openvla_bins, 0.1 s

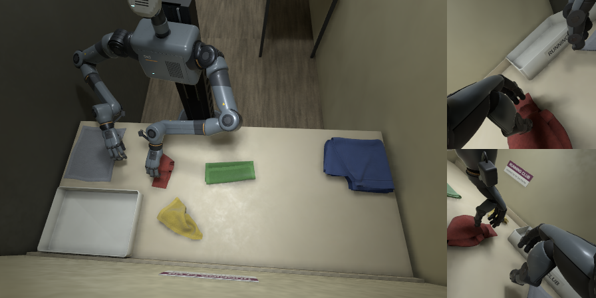R -510 18 1190, 16 68 72, 26 67 -70, 49, tips 16 14 123, 27 80 125, 6 80 125, -16 80 121. L -349 97 1201, 1 47 88, 22 -86 46, 43, tips 17 -17 123, 26 -77 125, 6 -77 125, -15 -77 121. Base. Camera 1196, -4 -39 -92

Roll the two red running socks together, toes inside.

128 128 128 128 128 128 132 128 128 128 128 128 128 128 128 128 128 128 128 129 124 126 117 127 134 133 128 129 128 128 127 128 128 127 128 128 127 128 128 128 128
